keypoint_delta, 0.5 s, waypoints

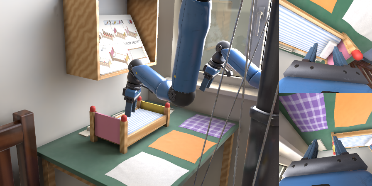R 349 400 1439, -27 93 24, -57 5 -82, 52. L -34 491 1293, -12 99 7, -31 3 -95, 52. Base. Camera 1399, 1 29 96, 100 -2 0

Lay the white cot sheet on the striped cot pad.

R416564432491507483562515459 L539512466538505499487498506 B500500500
